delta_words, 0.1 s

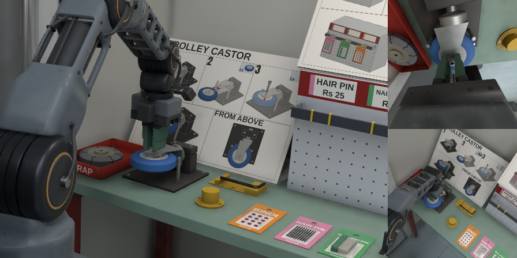R -57 428 1325, 0 100 1, 85 0 -52, 13. Camera 1342, 2 28 96, 100 -6 0

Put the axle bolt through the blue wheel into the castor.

R down 5 close 12
